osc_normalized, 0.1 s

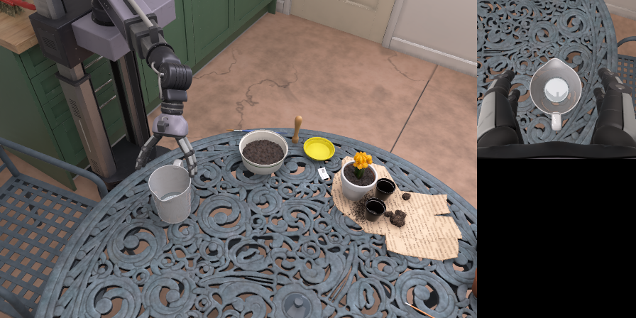R 609 -413 920, 23 -56 -79, -92 -38 0, 126, tips 18 -74 147, 18 74 147, -18 74 147, -18 -74 147. Camera 1161 -953 1803, -34 57 -75, 85 53 2

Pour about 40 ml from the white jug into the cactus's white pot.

[0.001, -0.002, 0.007, 0.000, 0.000, 0.000, -1.00, 0.000, 0.000, 0.000, 0.000, 0.000, 0.000, 0.000, 0.000, 0.000, 0.000, 0.000, 0.000]
